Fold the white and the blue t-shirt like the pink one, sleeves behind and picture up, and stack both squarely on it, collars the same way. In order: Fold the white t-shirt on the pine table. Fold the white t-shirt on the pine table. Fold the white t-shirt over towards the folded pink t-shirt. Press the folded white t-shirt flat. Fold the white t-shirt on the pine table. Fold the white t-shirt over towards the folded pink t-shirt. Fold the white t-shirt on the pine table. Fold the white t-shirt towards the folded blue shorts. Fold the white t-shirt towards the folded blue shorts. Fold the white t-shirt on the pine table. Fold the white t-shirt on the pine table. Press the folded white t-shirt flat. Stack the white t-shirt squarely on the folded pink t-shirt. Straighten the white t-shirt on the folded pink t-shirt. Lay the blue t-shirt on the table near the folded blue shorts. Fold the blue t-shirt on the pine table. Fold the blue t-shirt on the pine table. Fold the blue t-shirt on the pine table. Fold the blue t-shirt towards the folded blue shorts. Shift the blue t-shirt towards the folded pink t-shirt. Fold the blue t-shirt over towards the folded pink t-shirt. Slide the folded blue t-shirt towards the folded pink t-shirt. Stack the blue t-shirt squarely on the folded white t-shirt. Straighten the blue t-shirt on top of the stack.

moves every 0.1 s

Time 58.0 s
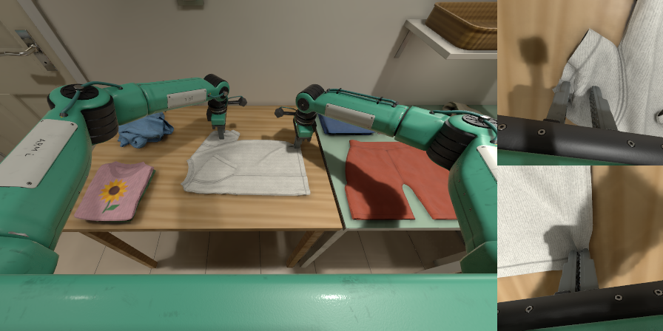C553 R549650387500600500497500600002e613576322 L474650401500600501503501400027e419567330 E500553

hold
L499503499500500500497
hold
R500503499 L499502498499500500497
hold
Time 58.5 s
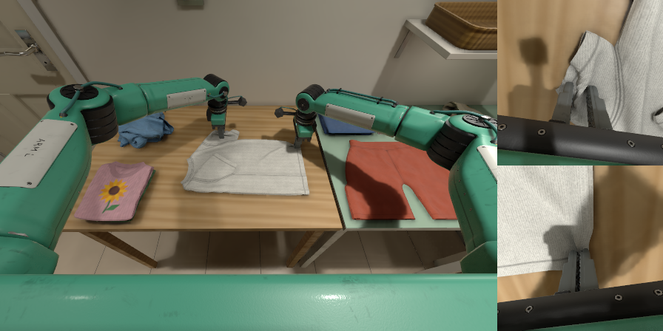C553 R549650387500600500497500600002e613576322 L474650401501600500503500400018e419567330 E500553

L500503499500500501497
R500502499
L500503499500500500497
hold
L499503498500500500497
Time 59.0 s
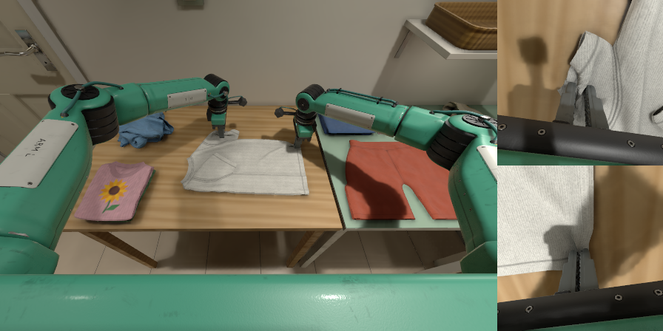C553 R549650388500600500497500600002e613576322 L474650401500600500503500400013e419567330 E500553

hold
L499503499500500500497
hold
hold
hold
L499502498500500500495
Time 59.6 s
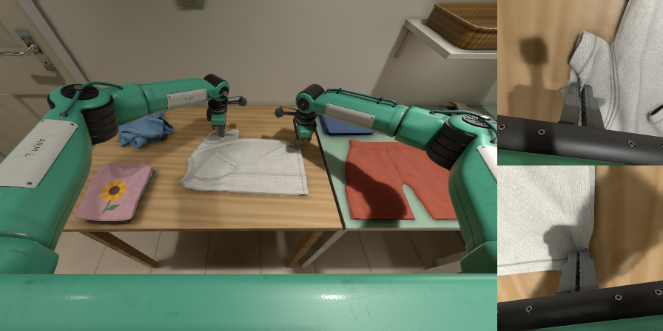C553 R549650388500600500497500600002e613576322 L474650401500600501503501400005e419567330 E500553

R500503499
L499503499
R500502499
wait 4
R500501498 L499499497
R500498497500501500500 L499494495499500501500
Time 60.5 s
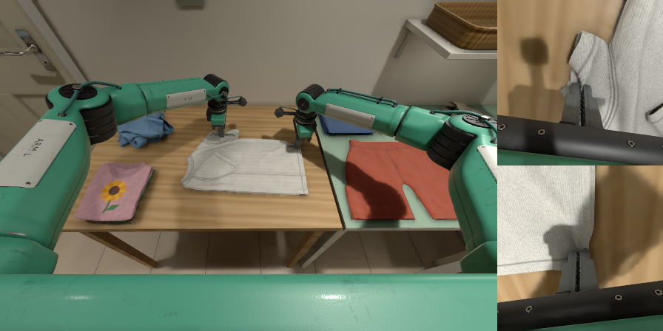C553 R549650387500600500497500600002e613576321 L474650400500600500503500400003e418567329 E500553

R499495496 L499487493
R499492495 L500481491
R499491494 L499480489
R499491493 L499481487
R499492493501500500500 L499484485
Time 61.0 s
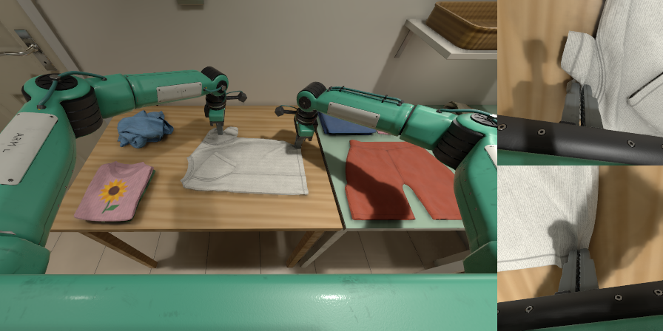C553 R548646385500600500498500600002e615575320 L474641395499600500502500400003e413562328 E500553

R500492493502500500500 L499485485502500500500
R499493492503500500500 L499487484503500500500
R499493491504500500500 L499488482504500500500
R499494491505500500500 L499489482505500500500
R500494491506500500500 L499490482505500500500
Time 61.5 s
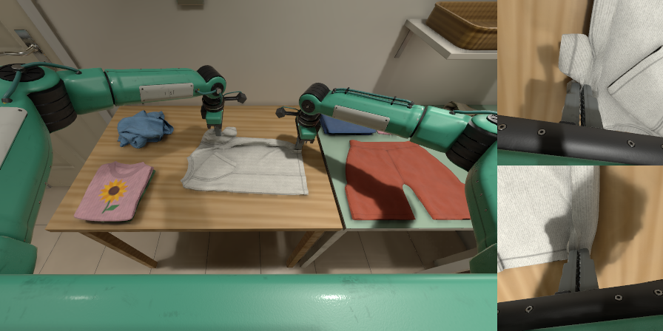C553 R548643381500600507498493600002e620573318 L474635386499600507502507400003e405556326 E500553

R500496491506500500500 L499492481505500500500
R500497491506500500500 L499494481506500500500
R499498491506500500500 L499497480506500500500
R499499491506500500500 L499499480506500499500
R499500491507500500500 L498502481507500499500
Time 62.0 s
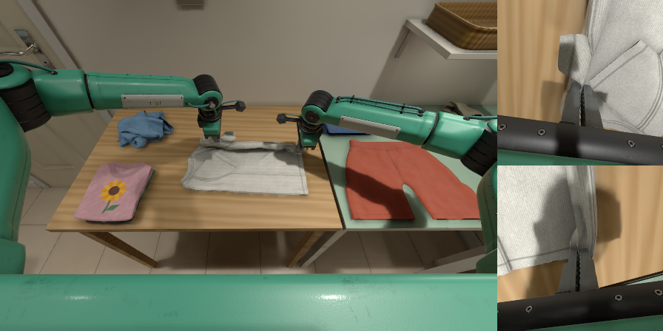C553 R548642377499598519498481598002e625573314 L473633377499598518502518402003e397552322 E500553

R499501491507500500500 L498505481507500500500
R500502491507501499500 L499507481507500500500e494500497
R500502491507500500500 L500508482507500500500e494500497
R499502492507500500500 L499509483506500500500
R500502492506500500500 L499510483506500500500
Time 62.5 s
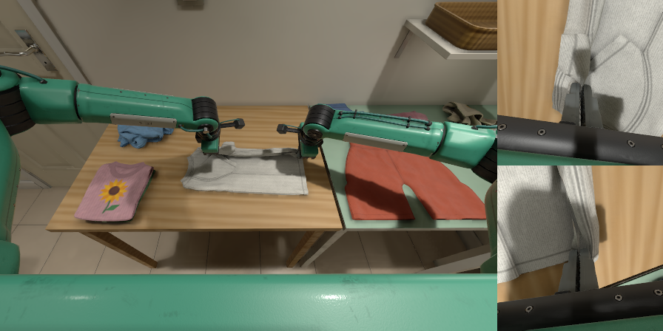C553 R548644373500595531498469595002e629575311 L473638368499595530502530405003e392552320 E500553

R499503492506500500500e503501497 L499510483506500500500
R499504492506500500500 L499511484507500500500
R499505493506500500500 L499513485506500500500
R500506493505500500500 L499514486505500500500
R500506494504500500500 L499512489504500500500
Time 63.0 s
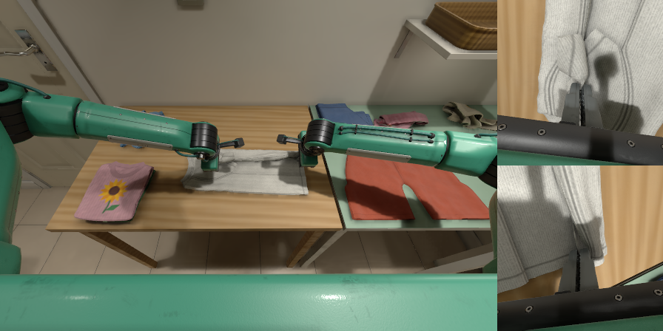C553 R548647369500591541498459591002e631576309 L473644360499592540502540408003e390557319 E500553

R499504496 L499508493503500500500
R499501498501500500500 L499504496
hold
R500499499
L500499499
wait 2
R500499498 L500499498
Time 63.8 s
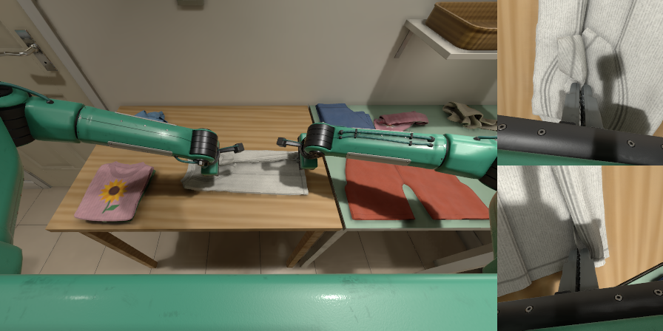C553 R548648369499591542498458591002e632577308 L473646359499591541502542409003e390559318 E500553

R500499496 L499499497
R500499493 L499499495
R499499491 L499499494
R499499491 L500499494
R500499492 L500498494
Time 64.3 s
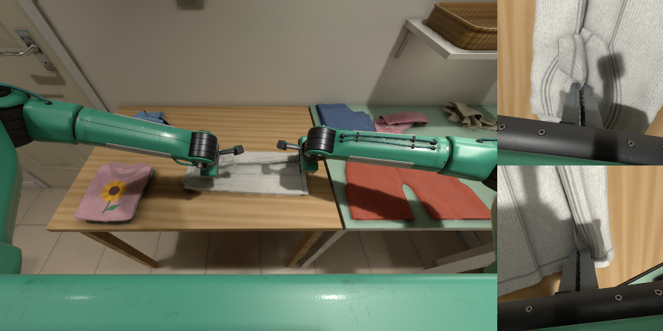C553 R548648365499591542498458591002e633577307 L472646357499591541502542409003e389559318 E500553

R500499493 L499498495
R500499494 L499499496
hold
hold
hold
hold
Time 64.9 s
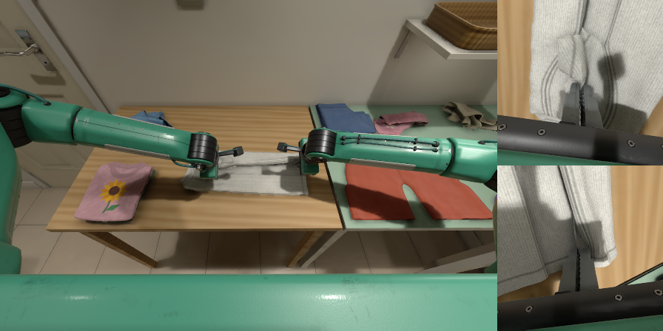C553 R548648364499591542498458591002e633577306 L472646356499591541502541409003e389559318 E500553

hold
R500497499500500500512 L500498499500500500511
R500497499500500500518 L500497499500500500517
R500497498 L500497498
R499498496 L500497497
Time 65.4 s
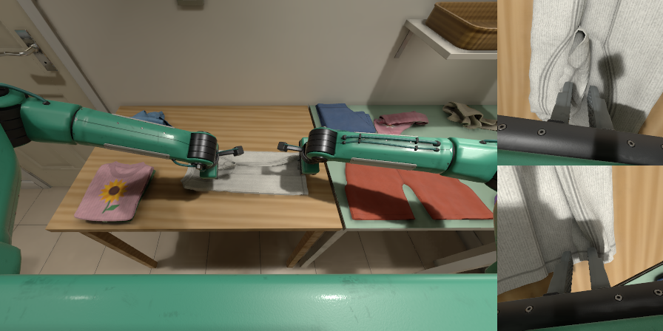C553 R548647363499591542498458591020e634577306 L472645355499591541502541409020e388559318 E500553

R499498492 L500498492e502497501
R500498487 L500498487
R500496483 L500496483
R500494481 L500494481
R500490481 L499490482
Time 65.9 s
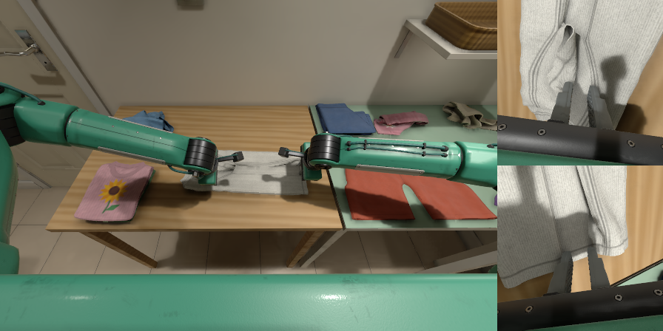C553 R548645356499591542498458591020e636577305 L473643348499591541502541409020e388558317 E500553

R500484483 L499485483
R499476486e504489499 L500477486
R499472489e504486500 L501472489
R500481493e503490500 L500480494
R500493497
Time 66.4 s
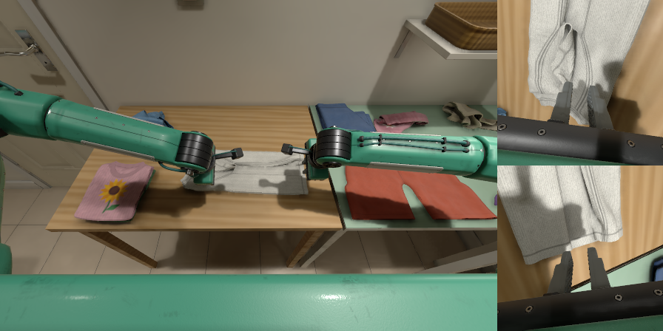C553 R548635351499591542498458591020e638572303 L473633343499591542502542409020e386552316 E500553

hold
L500500499
hold
hold
R500499499
L500499498
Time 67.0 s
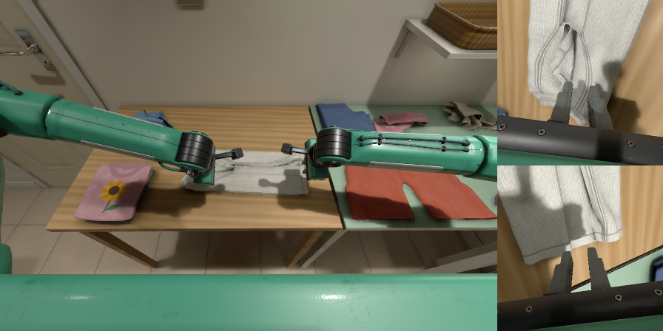C553 R548635351499591542498458591020e638572303 L473633343499591541502541409020e386552316 E500553

hold
L500499499
hold
hold
R499499498499503501500 L502499503499497499500
R499499497498506502505 L504499508497493497505
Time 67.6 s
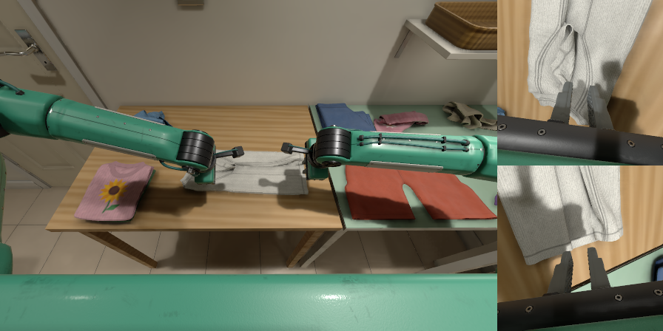C553 R548635350500591541501459591021e638572304 L473633344499592540505540409022e386552316 E500553

R499499496496509504500 L507498514495490496500
R500499495495512505503 L510498518494487495503
R500499494494513505500 L512498520493486495500e514502508
R499499494494514505503 L513498520493485495503e513502508
R499499494494514505500 L514497519493485495500e514504508
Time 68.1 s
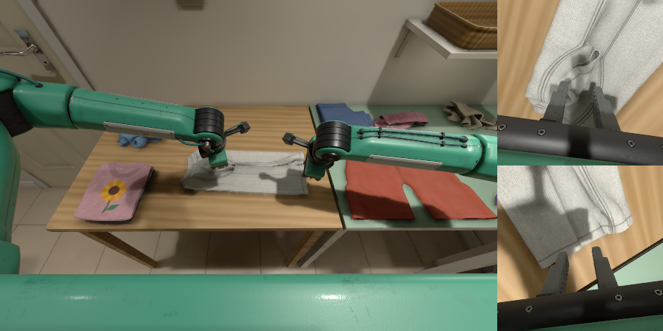C553 R548634348500595532526469592032e637573304 L479632354499596528531527409031e391553319 E500553

R499500494494515505500 L514498518494485495500e515506508
R498499494495515504500 L515498517494485496500e518505509
R498499494495515504505 L516498516494485496505e520504509
R498500495495515504500 L517499515495484497500e521506509
R498500495495516504500 L518499514495484497500
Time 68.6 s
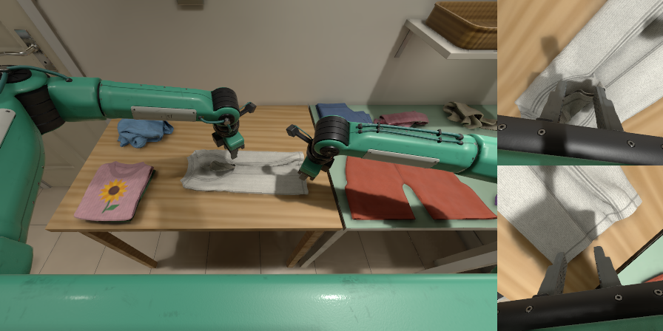C553 R547635345499597523552481583037e637575304 L488632363499599517557514419036e401556324 E500553

R498499495495516503500 L519499512495484497500
R498499494495516503500 L519499511496485497500
R498499495495516503500 L519499508497485498500
R498500495496516502500 L520499507497485498500
R498500496496516502500 L520499506497485499500
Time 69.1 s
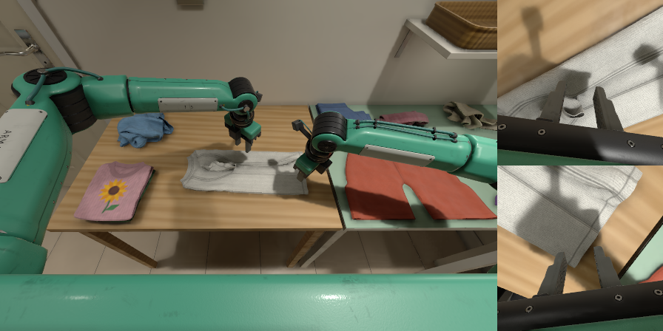C553 R546635343500599514575491565037e635577305 L498632368500600509578506438036e412559328 E500553

R498500496496517502500 L518500504498485499500
R497500496496517502500 L518500503498485499500
R497500496497516502500e495502503 L518500503498485498500
R497500497497516501500e496502503 L517500503499485499500
R497501497497517501500 L517501502499486499500
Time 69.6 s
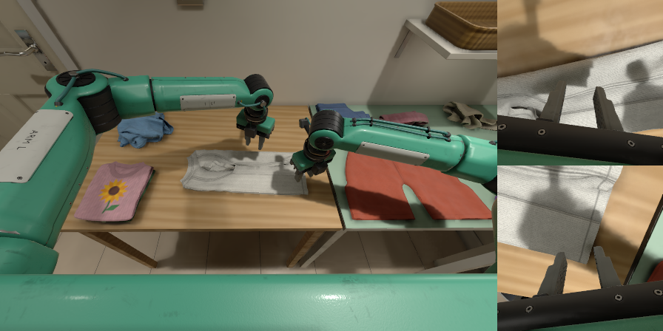C553 R545636341500600508592497539037e634579305 L508633371500600505592502462036e423561331 E500553

R497502497497517501500 L519502502499486499500
R497502497497517501500 L520502502499486499500
R497502497497517501500 L522502502498486500500
R497502497497516500500 L525503502498486500500
R497503496497516500500 L532505502499486499500
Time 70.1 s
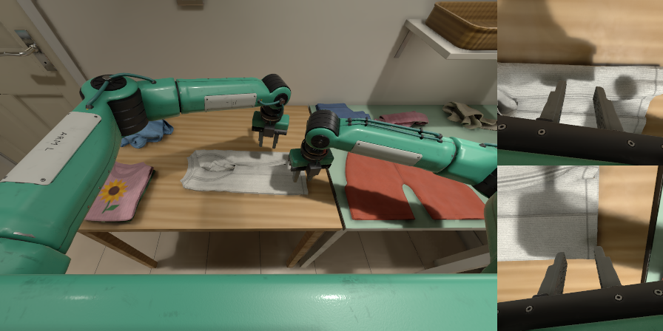C553 R544638340500600502600500509037e632582306 L520635372500600501599501487036e435564332 E500553

R496505496498515500500 L538507501500488499500
R496507497499509500500 L543510500500492500500
R497508498499504500500 L544513500
R498507498e499501501 L536513499
R499505498 L524510499
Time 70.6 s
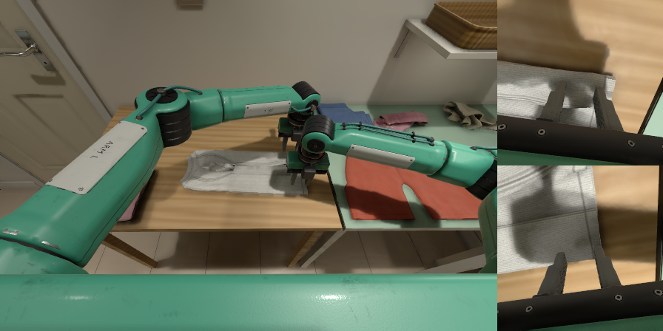C553 R543642339500600500600500497037e630585306 L541641373499600500600501497036e458569330 E500553

L511505499
hold
R499499499
L499499499
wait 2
R499499499
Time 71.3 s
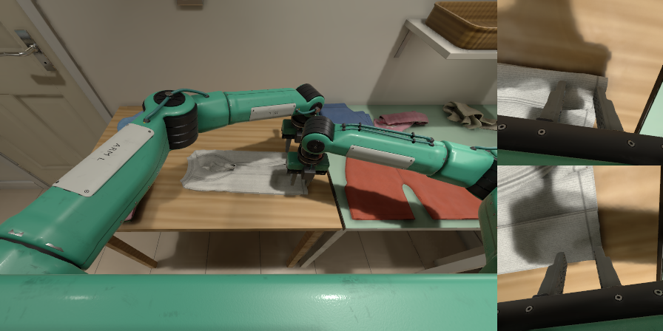C553 R543642339500600500600500497037e630585306 L543642373500600500600500497036e462570329 E500553

L498499500
hold
hold
hold
R499505499 L501504497
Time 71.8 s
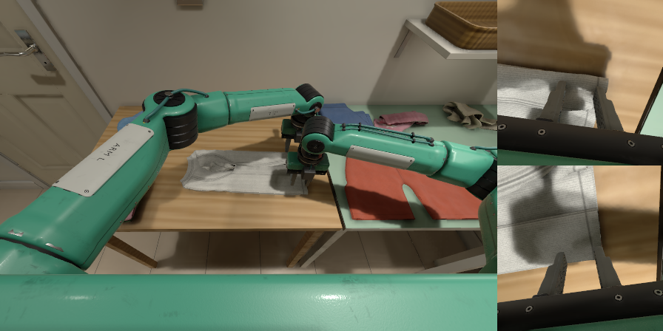C553 R543642339500600500600500497037e630585306 L543642373500600500600500497036e462570329 E500553

R500510498 L502509496
R500513497 L503513496
R500512498 L502512496
R499507499 L501507497
L499501499
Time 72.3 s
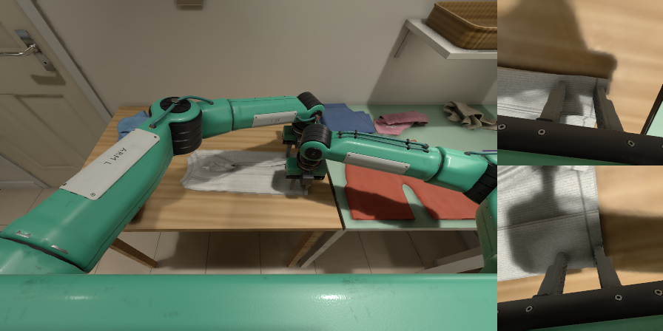C553 R543648339500600500600500497037e630587305 L544648372500600500600500497036e464573328 E500553

hold
hold
R500499499
hold
L499499499
R499501499 L499501499
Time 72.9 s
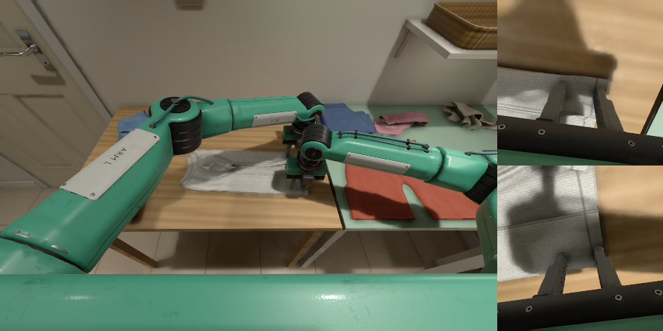C553 R543648339500600500600500497037e630587305 L544648372500600500600500497036e464573329 E500553

R499502499 L499502499
R499502499 L499502499
R499502499 L499502499
R499502499 L499502499
R499502499 L499502499
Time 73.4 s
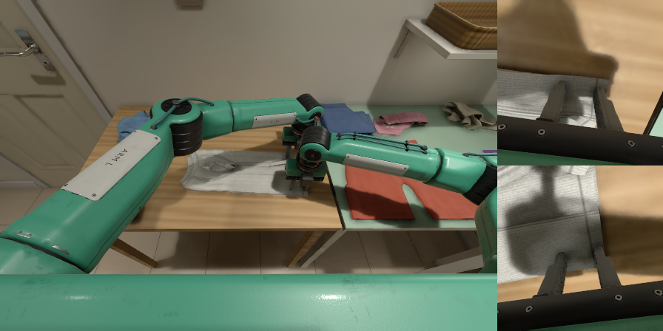C553 R543649339500600500600500497037e630588305 L544649372500600500600500497036e464574328 E500553

R499502499 L499503499
hold
L499502499
R499502499
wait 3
R499502499500500500496 L499502499500499500497
hold
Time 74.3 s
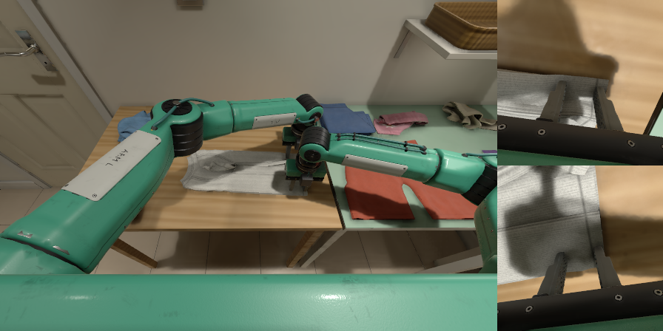C553 R543650339501600500600499497037e630588306 L544650372500600500600500497035e464574329 E500553

R499501499
L499502499500500500497
hold
R499502499
hold
hold
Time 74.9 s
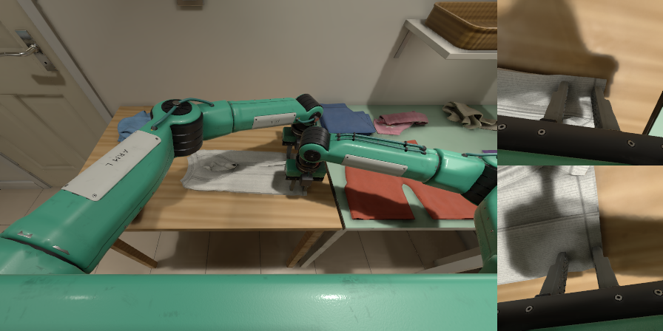C553 R543650339501600500600499497033e630588306 L545650373500600500600500498031e464575329 E500553

R499501499500500501495 L498503499500500500497
hold
R499502499 L499502499500500501497
hold
R499502499500500500495 L499502499501500500497
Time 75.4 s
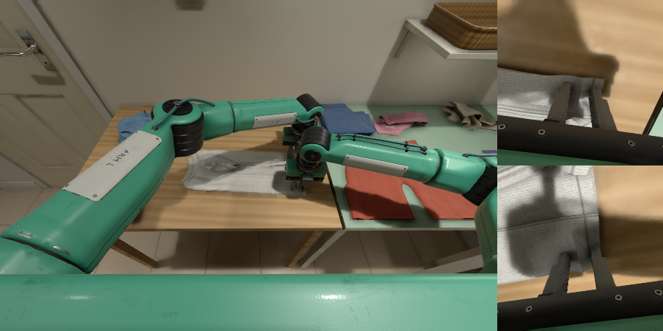C553 R543650339500600501600500497028e630588305 L545650373500600500600500498025e465574329 E500553

hold
R499502499500500500497
hold
R500501499500500500497 L498503498500500501494
hold
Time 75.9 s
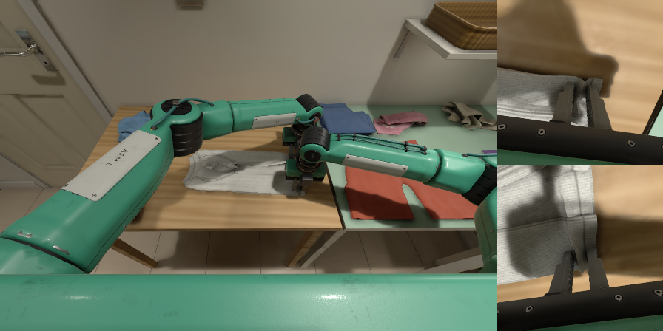C553 R543650339500600501600500497018e630588305 L545650372500600501600500498017e464574329 E500553

R499502499500500500497 L498502499
hold
R499502499500500500496 L498502499500500500495
hold
L499503499500500500497
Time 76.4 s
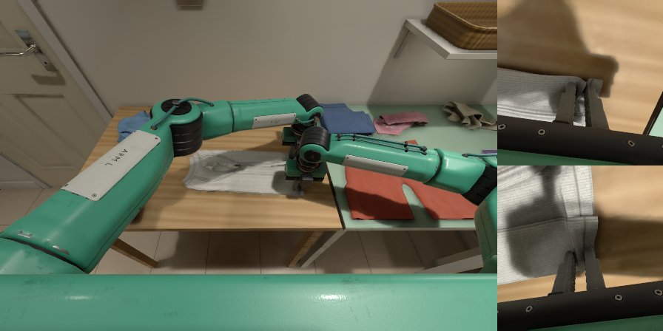C553 R543650339500600501600500497013e630588305 L544650373500600501600500498013e464574329 E500553

R499501499
R499501499499500500495 L499502498500501500497
R499502499
R500502499
L498503499
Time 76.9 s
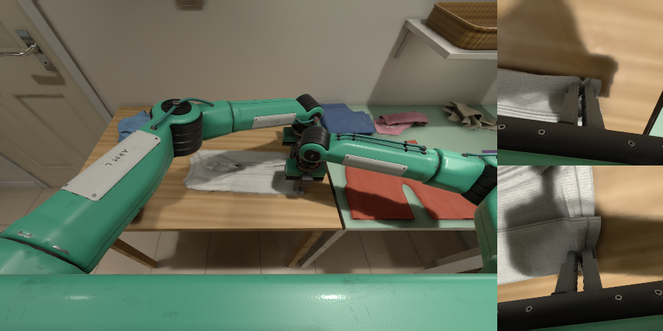C553 R543650339500600500600500497008e630588305 L545650372500600501600500497006e464574329 E500553

L498503499500500501495
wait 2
L499502498
R500502499500500500500
hold
L499503499
hold
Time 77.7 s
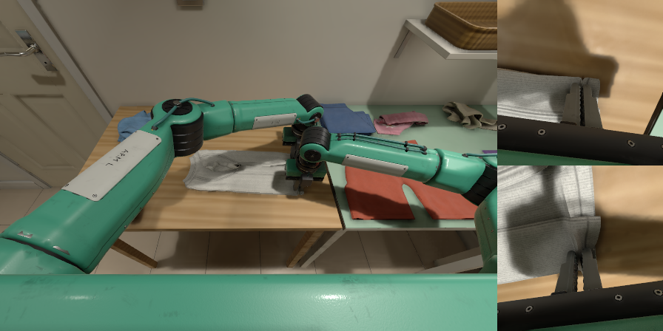C553 R543650339500600500600500497008e630588305 L545650373500600501600500497002e465574329 E500553

R500501499
hold
R500502499 L499502498
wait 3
L499503499
hold
hold
L499502499
hold
hold
L499503498
hold
hold
L499502499
hold
hold
L499503498
hold
hold
L499502499
hold
hold
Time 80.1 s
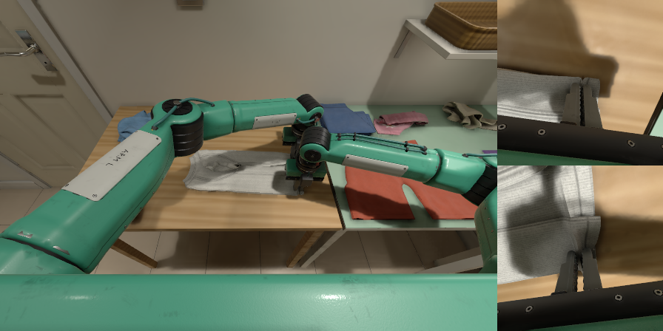C553 R543650339500600500600500497008e630588305 L545650372500600501600500497002e465574329 E500553

L499503498
hold
hold
hold
L499502499
hold
L499503499
hold
hold
hold
L499502498
hold
L499503499
R500502499
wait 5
L499502499
hold
hold
R498496499 L496496498
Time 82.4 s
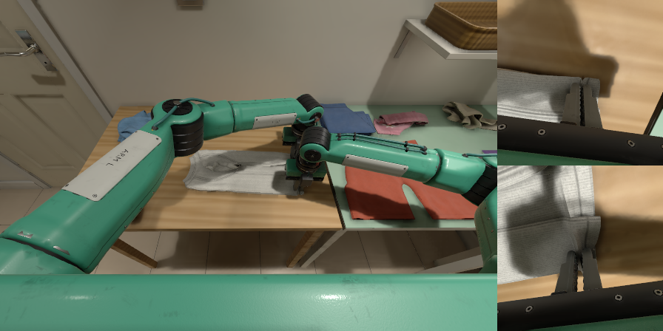C553 R543650339500600500600500497008e630588305 L545650373500600501600500497002e465574329 E500553

R495488500 L494489499
R491479500 L490480500499499499500
R488472500 L488472499
R486470499 L485470499
R485471500 L484471499
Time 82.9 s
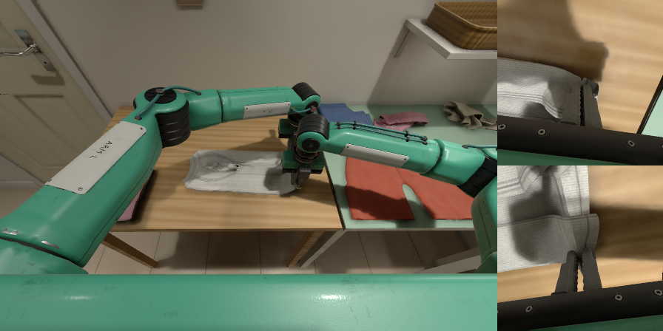C553 R539639339500600500600500497008e627585309 L540639372500600500600500498002e457568331 E500553

R484472500 L483472500
R483472501 L482472500
R483473501 L481473499
R482474500e484488515 L481473500
R480474500 L481474500
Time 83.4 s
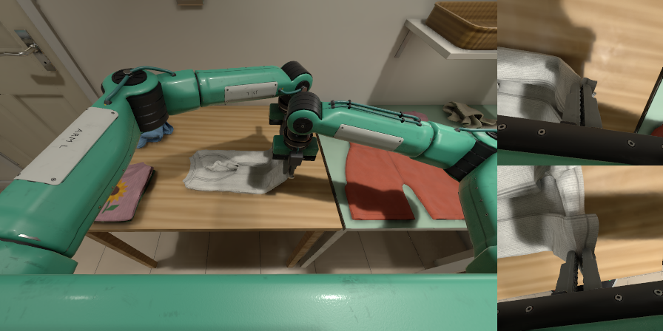C553 R530625339500600500600500497008e620580316 L530625372500600500600500498002e446560332 E500553

R480474500 L480474500
R479475500 L479475500
R479476501 L478475500
R478476501e478483515 L478476500
R477477501e480473515 L477477500
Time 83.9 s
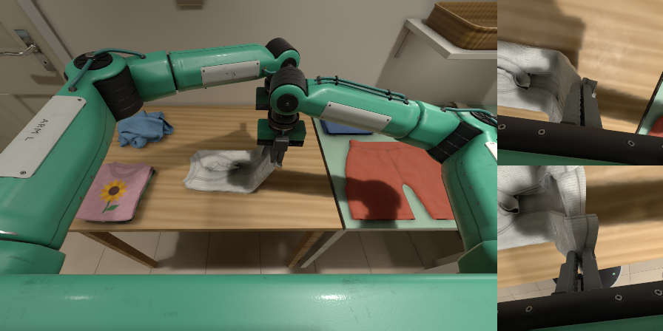C553 R519612340500600500600500497008e610573324 L520612373500600500600500498002e435553332 E500553

R476478501e478475514 L476478500
R476478500 L476478500
R475479500 L476478501
R476481500e478481510 L476480501
R480485501e481475508 L480485500
